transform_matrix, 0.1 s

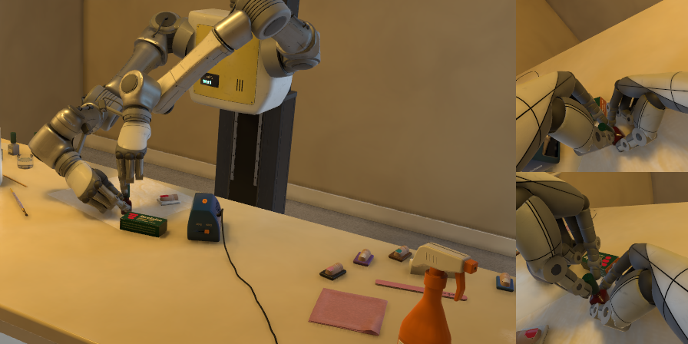R 733 101 21, -50 63 -59, 78 63 0, 6, tips 16 36 133, 18 68 135, 7 48 67, -11 46 60. L 732 102 66, 1 1 -100, -85 -52 -1, 3, tips 16 -37 135, 17 -65 136, 7 -47 80, -11 -44 71. Camera 1949 1024 637, -85 -41 -32, -46 88 8
right matrix: -0.371 0.780 -0.504 0.733 0.457 0.626 0.632 0.101 0.808 0.004 -0.589 0.021; gripper: 0.006; thumb: 0.016 0.036 0.133; index: 0.018 0.068 0.135; middle: 0.007 0.048 0.067; ring: -0.011 0.046 0.060
left matrix: 0.521 -0.853 0.007 0.732 -0.853 -0.521 0.008 0.102 -0.003 -0.010 -1.000 0.066; gripper: 0.003; thumb: 0.016 -0.037 0.135; index: 0.017 -0.065 0.136; middle: 0.007 -0.047 0.080; ring: -0.011 -0.044 0.071

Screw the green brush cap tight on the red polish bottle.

right matrix: -0.369 0.781 -0.504 0.732 0.461 0.625 0.630 0.101 0.807 0.000 -0.591 0.018; gripper: 0.000; thumb: 0.019 0.068 0.119; index: 0.022 0.035 0.119
left matrix: 0.299 -0.954 0.000 0.733 -0.954 -0.299 0.001 0.103 -0.001 0.000 -1.000 0.065; gripper: 0.000; thumb: 0.018 -0.060 0.125; index: 0.022 -0.037 0.124; middle: 0.007 -0.047 0.077; ring: -0.011 -0.044 0.068
